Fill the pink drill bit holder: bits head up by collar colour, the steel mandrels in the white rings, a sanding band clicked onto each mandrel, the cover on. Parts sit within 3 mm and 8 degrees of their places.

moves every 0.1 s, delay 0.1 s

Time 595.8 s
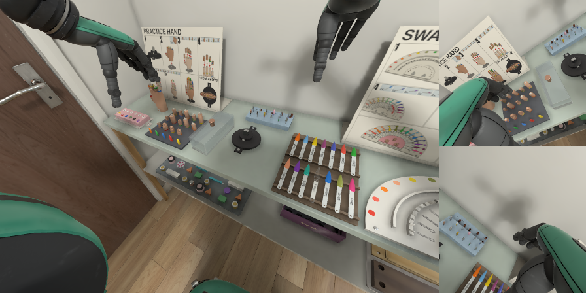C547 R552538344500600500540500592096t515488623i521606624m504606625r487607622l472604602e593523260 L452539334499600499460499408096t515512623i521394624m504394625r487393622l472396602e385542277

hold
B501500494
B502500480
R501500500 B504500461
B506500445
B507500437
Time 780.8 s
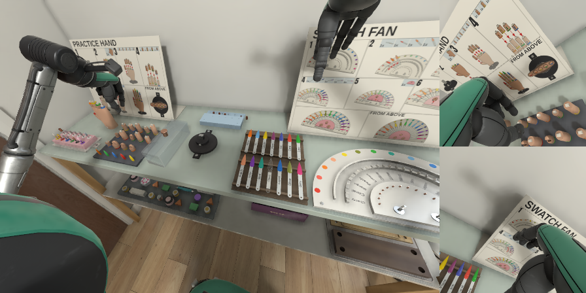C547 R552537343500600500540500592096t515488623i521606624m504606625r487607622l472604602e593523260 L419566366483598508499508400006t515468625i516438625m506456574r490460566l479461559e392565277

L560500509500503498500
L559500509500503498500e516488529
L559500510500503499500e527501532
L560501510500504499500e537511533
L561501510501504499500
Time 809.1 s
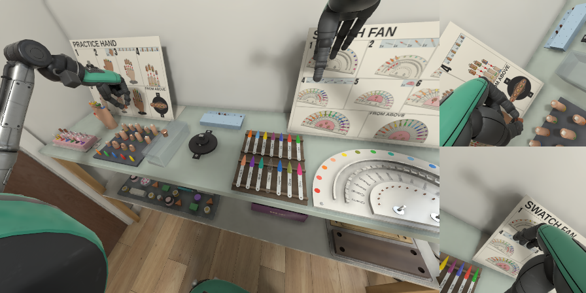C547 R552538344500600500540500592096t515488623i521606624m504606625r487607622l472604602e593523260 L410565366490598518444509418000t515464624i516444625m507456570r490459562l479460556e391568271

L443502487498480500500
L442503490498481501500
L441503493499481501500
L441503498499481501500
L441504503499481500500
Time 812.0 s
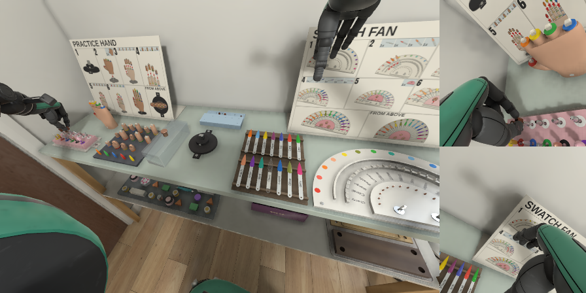C547 R552537343500600500540500592096t515488623i521606624m504606625r487607622l472604602e593523260 L345585370482598505516508402000t515464624i516444625m507456570r490459562l479460556e389564271

L500502499
L500503500
L500503500
L500503500
L500503500
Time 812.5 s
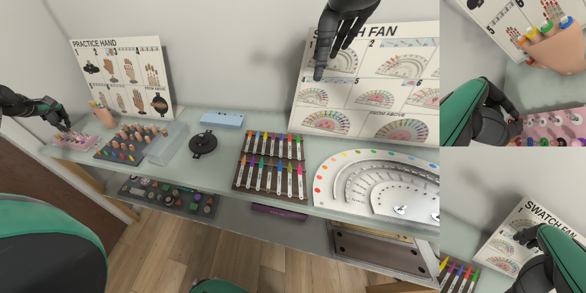C547 R552537343500600500540500592096t515488623i521606624m504606625r487607622l472604602e593523260 L345586370482598505516508402000t515464624i516444625m507456570r490459562l479460556e389565270

L500504500
L500504500
L500504500i500502499
Lt500499500i500501500
Lt500501500i500499500
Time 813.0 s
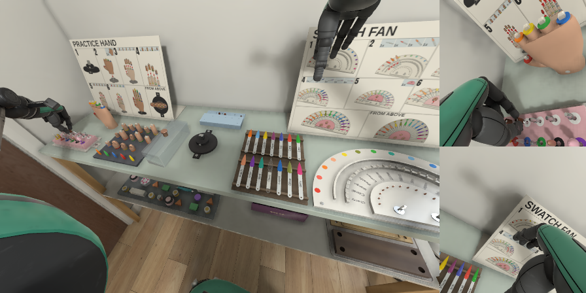C547 R552537343500600500540500592096t515488623i521606624m504606625r487607622l472604602e593523260 L345588370482598505516508402000t515464624i516444625m507456570r490459562l479460556e389566270

hold
L500500500t500502500i500498500
Lt500502500i499497500
Lt500503500
Lt500502500m500500502r500500502l500500501
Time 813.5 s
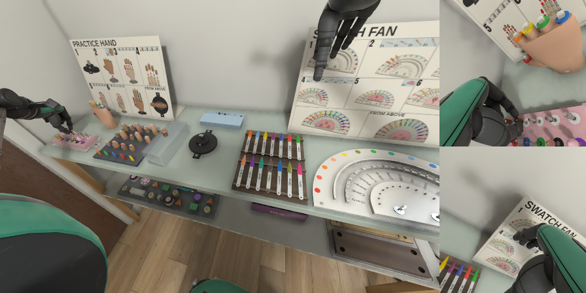C547 R552537343500600500540500592096t515488623i521606624m504606625r487607622l472604602e593523260 L345588370482598505516508402003t515466624i516441625m507456570r490459562l479460556e389566270

Li500498500l500500502
hold
Lm499500502r499500502l500500502
hold
hold
L500490500500501500500m500501501r500501501l501501501
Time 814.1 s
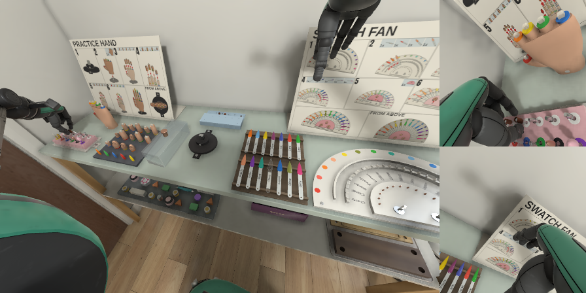C547 R552537343500600500540500592096t515488623i521606624m504606625r487607622l472604602e593523260 L345588370482598505516508402005t515468624i516439625m506456573r490459565l478460559e389566270

L501479499500502500500
L504464497500506500500
L510455494500510500500
L521455489500513500500
L533464483500515499500
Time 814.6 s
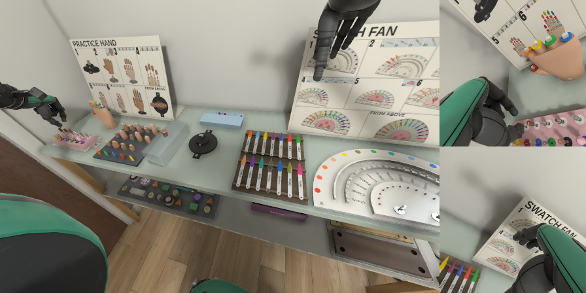C547 R552537343500600500540500592096t515488623i521606624m504606625r487607622l472604602e593523260 L347573368482598507506508401005t515468624i516439625m506457574r490460566l479461560e387561271

L545479481499516499500
L552490484499517499500
L557498491499518499500
L559500498499519499500
L560501504499519499500
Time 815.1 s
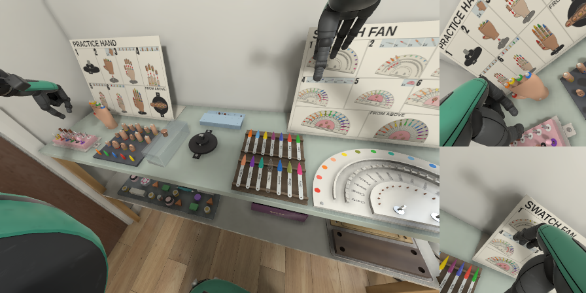C547 R552537343500600500540500592096t515488623i521606624m504606625r487607622l472604602e593523260 L371565362485598511478508403005t515468624i516439625m506457574r490460566l479461560e389568269

L560500508499519499500e501497504
L559501511499520499500
L558500513500520499500
L557501514500520499500
L557500514500520499500
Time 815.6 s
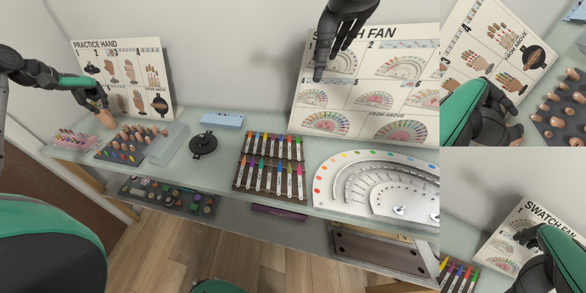C547 R552538344500600500540500592096t515488623i521606624m504606625r487607622l472604602e593523260 L401566367489598514447507415005t515468624i516439625m506457574r490460566l479461560e390565273

L557500515500521498500
L557500515500521498500
L555501514500520498500
L552501513500518499500
L550501514500518499500
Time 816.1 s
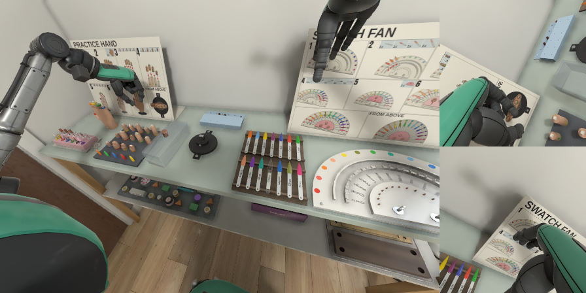C547 R552538344500600500540500592096t515488623i521606624m504606625r487607622l472604602e593523260 L428566375495599516421506439005t515468624i516439625m506457574r490460566l479461560e390553283

L551501514500518498500
L554501515500519498500
L557501515500519499500
L559500515501519499500
L559500515501518499500
